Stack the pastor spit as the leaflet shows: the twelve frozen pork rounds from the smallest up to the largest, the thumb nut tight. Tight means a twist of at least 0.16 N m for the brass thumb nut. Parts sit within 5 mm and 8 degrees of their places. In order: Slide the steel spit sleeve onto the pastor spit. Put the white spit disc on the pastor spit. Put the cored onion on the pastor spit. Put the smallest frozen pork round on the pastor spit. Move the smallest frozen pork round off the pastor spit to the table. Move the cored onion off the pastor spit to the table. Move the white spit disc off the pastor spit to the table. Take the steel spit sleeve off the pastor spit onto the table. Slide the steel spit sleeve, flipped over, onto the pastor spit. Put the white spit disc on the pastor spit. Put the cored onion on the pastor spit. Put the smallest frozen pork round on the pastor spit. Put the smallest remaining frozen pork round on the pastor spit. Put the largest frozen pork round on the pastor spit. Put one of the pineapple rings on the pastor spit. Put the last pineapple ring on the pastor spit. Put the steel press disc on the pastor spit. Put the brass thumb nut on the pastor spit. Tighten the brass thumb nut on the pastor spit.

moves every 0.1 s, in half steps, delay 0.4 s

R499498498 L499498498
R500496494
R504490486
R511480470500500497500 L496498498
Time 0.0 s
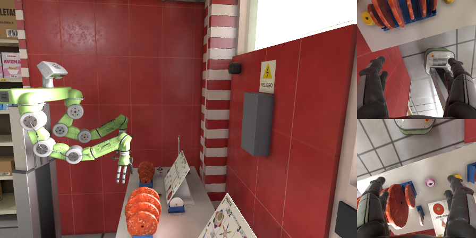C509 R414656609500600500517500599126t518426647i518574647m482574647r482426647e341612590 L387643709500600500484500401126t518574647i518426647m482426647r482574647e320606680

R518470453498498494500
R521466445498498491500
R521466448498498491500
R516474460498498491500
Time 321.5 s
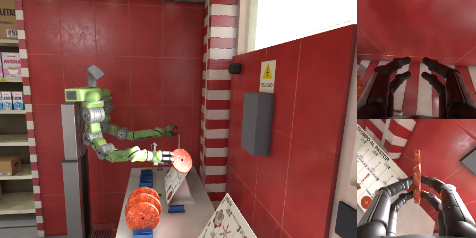C509 R492620602584527547553441440008t518489645i518513646m482513645r482489645e380616620 L492613777555513583509401510023t519519646i518480647m482480647r482520647e381614735

R529474599487480479500 L491404450493524504500
R525478600489482478500 L487406451495526504500
R523480604490482479500e512502514 L484408451497526503500e502478493
R519486605490482479500e512498514 L484420456498524501500e505488493
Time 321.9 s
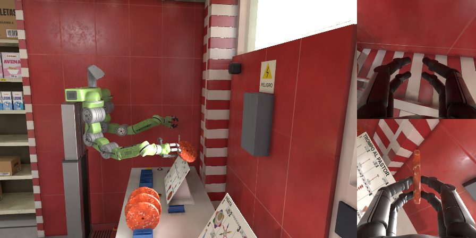C509 R502613622579522557553429454008t518489645i518513646m482513645r482489645e385616623 L493592767564522574514402517023t519519646i518480647m482480647r482520647e382606733

R515486606492482478500i500455465r500539475e521500524 L484436466500520500500
R510488607492482478500 L486456478500514500500
R506490608493484480500 L491474487500510500500
R502490607493484480500
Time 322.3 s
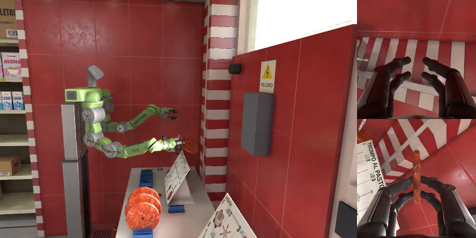C509 R507609644573516566547418467008t518489645i518513646m482513645r482489645e390616628 L491573755576526560520403516023t519519646i518480647m482480647r482520647e381599732

R497494608493484480500 L496498501
R495496607493484480500
R492500607493486480500
R486500607496486480500
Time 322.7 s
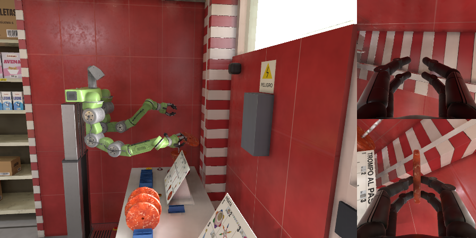C509 R510607667566511574538410478008t518489645i518513646m482513646r482489645e393616634 L490564750581526552522403514023t519519646i518480647m482480647r482520647e381597731

R482502605496486480500
R476504605496486480500
R475506603497486481500
R472508603497486481500
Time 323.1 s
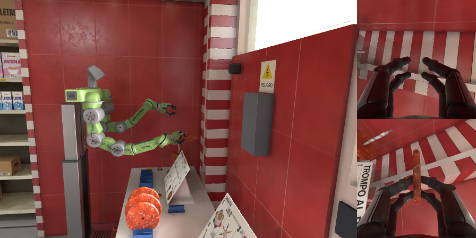C509 R509607690559506581527405488008t518489645i518513646m482513646r482489645e396617640 L490565750581526552522403514023t519519646i518480647m482480647r482520647e381597731

R468510601497488481500
R466514598497488481500
R464514594498488483500
R468516580498490486500t500528483i500455464m500456468r500538476
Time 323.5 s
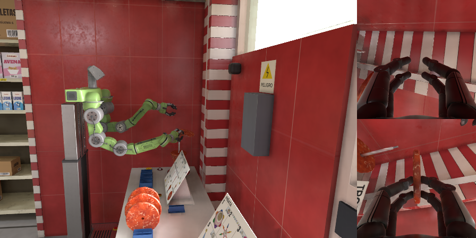C509 R505608713550502586515401493008t518489645i518513646m482513646r482489645e397619647 L490565750581526552522403514023t519519646i518480647m482480647r482520647e381597731

R474516562498494489500
R481514540499496493500
R488508523502498496500
hold
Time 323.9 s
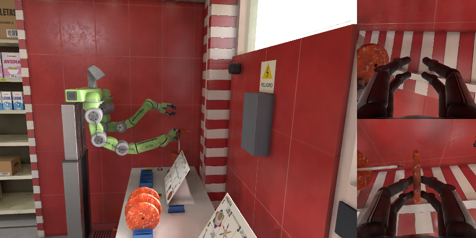C509 R499611732543499590504400496008t518489645i518513646m482513646r482489645e397620654 L490565750581526552522403514023t519519646i518480647m482480647r482520647e381597731

hold
hold
hold
hold
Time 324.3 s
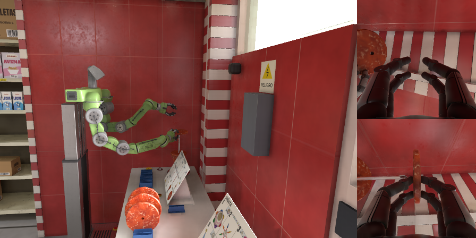C509 R495615742540497592499400498008t519489645i518513646m482513646r482489645e397621658 L490565750581526552522403514023t519519646i518480647m482480647r482520647e381597731

L496496498
hold
R497496497
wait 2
R497504500e503488500 Le497492500
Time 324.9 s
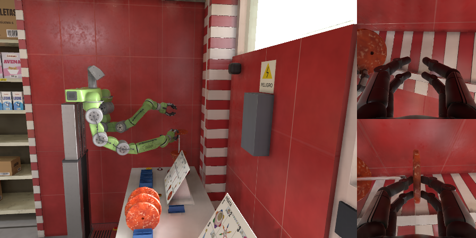C509 R495615742540497592499400498008t519489645i518513646m482513646r482489645e397621658 L490564750581526552522403514023t519519646i518480647m482480647r482520647e381597731

R497510500
R497512500
R497516500500500500500
R497512500i500455462m500456467
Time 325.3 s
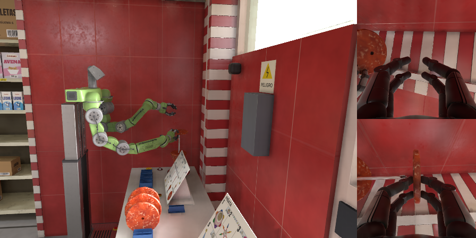C509 R495614742540497592499400498008t519489645i518513646m482513646r482489645e397621658 L490564750581526552522403514023t519519646i518480647m482480647r482520647e381597731

R497514500
R497516500
R496514498 L496498498
R496510498
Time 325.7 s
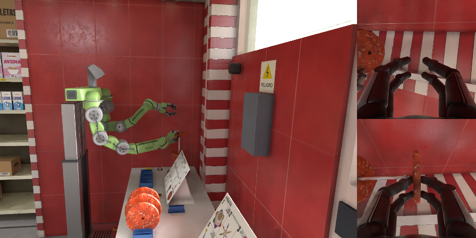C509 R495618742540498592499400498008t519489645i518513646m482513646r482489645e397620658 L490564750581526552522403514023t519519646i518480647m482480647r482520647e380596731

R496506498
hold
hold
hold
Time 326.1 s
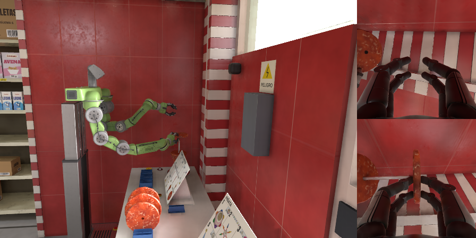C509 R495622742540498592499400498008t519489645i518513646m482513646r482489645e397621658 L490564750581526552522403514023t519519646i518480647m482480647r482520647e380596731

R497502500
R497508500
R497514500r500537477
R499520498500500500500t500522488i500462474m500464477r500530484
R497532500496500501500t500508497i500485494m500486495r500511496
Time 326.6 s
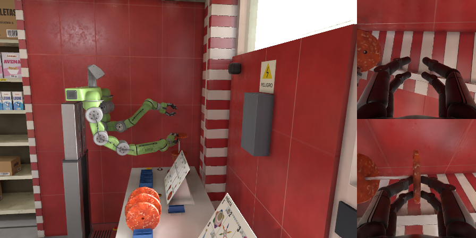C509 R495623742540498592499400498008t519489645i518513646m482513646r482489645e397621658 L490564750581526552522403514023t519519646i518480647m482480647r482520647e380596731

R497540500491500502500t500499500i500501500m500501500r500500501
R497546500482500507500t500499500r500499500
R500548503472500513500t500501500i500498499m500498499r500501500
R500542506468500515500t500502499i500500499m500499499r500502499
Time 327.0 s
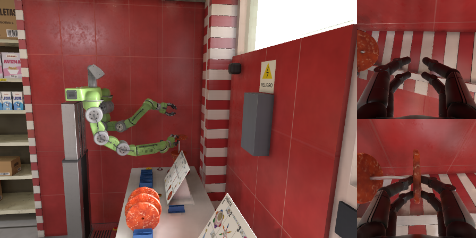C509 R495628742540499592499400499008t519489645i518513646m482513646r482489645e398622658 L490564750581526552522403514023t519519646i518480647m482480647r482520647e380596731

R498548507465500514500t500499499i500502499m500502499r500499499
R499552508465500514500t500494500i500506500m500506500r500494500
R501554507468500515500t500492500i500507500m500507500r500492500
R500544503479500510500t500492501i500504501m500504501r500492501
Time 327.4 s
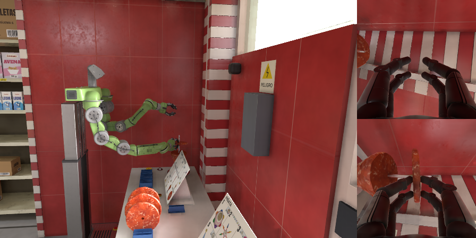C509 R496637742540512591505401511012t519486646i518515646m482515646r482486646e398621658 L490564750581526552522403514023t519519646i518480647m482480647r482520647e380596731

R497534500490500503500t500495501
R495522494t500498500i500499500m500499500r500499500
R492512488t500508498i500490497m500490497r500511497
R491506484t500516495i500481493m500481493r500522493
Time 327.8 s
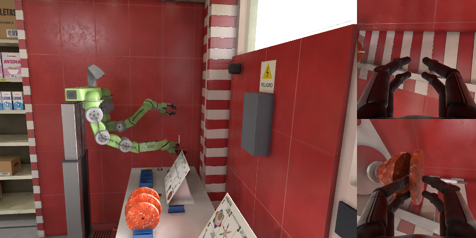C509 R496650743536540584515408537026t519479646i518521646m482521646r482480646e401616661 L490564750581526552522403514023t519519646i518480647m482480647r482520647e380596731

R490506485t500520493i500476489m500475489r500528489
R493508485t500510497i500488495m500487495r500516494
R490510479t500503499i500494498m500493498r500509497
R484506466t500500499i500498500m500497499r500505498
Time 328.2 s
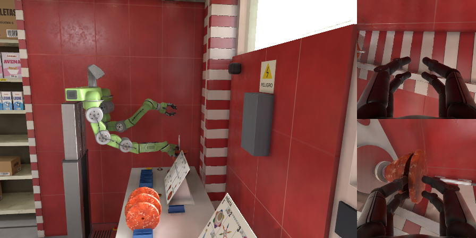C509 R495655742536542583516409539020t519480646i518516645m482516645r482481645e402617661 L490564750581526552522403514023t519519646i518480647m482480647r482520647e380596731

R479498454t500499500i500501500m500500499r500502499
R479486454t500500501i500500501m500499500r500502500
R485480468t500494502i500510503m500510503r500491503
R493486485
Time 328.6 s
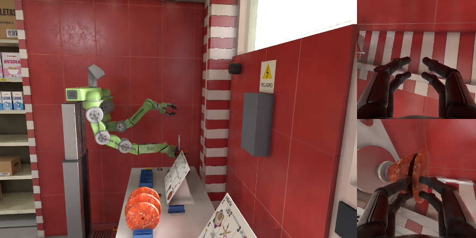C509 R494657740536542583516409539013t519484645i518513644m482514645r482485645e400618660 L490565751581526552522403514023t519519646i518480647m482480647r482520647e380596731

Rt500496501
hold
hold
R496498498
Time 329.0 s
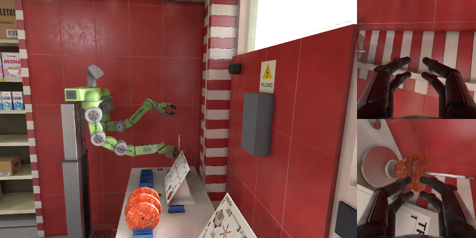C509 R491654731536542583516409539019t519482646i518516646m482516645r482484646e395621656 L489564749581526552522403514023t519519646i518480647m482480647r482520647e380596731

hold
R495492494
R493484485
R488468468t500501500i500499500m500499500r500501500
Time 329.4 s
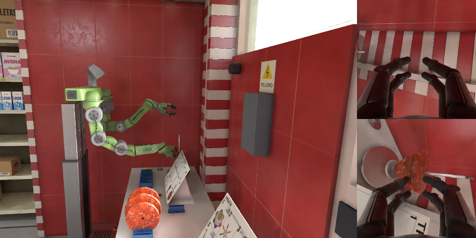C509 R491654732536542583516409539026t519479646i518521647m482520646r482480647e395621655 L490565750581526552522403514023t519519646i518480647m482480647r482520647e380596731

R483448449497498500500
R490448427490496495500
R507468407484494490500
R518488395477490488500
